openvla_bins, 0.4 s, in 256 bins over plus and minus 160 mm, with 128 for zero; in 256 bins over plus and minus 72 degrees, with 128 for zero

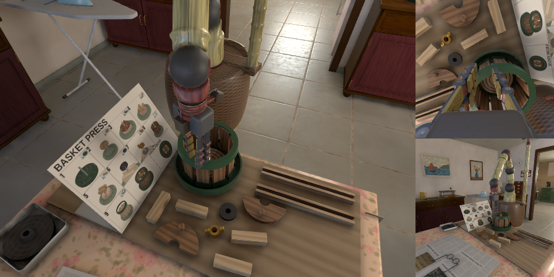R -32 47 697, 1 68 73, -73 -49 47, 31. Base. Camera 1519, 0 -70 -71

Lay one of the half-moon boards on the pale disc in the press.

109 195 112 128 125 125 61 128 128 128
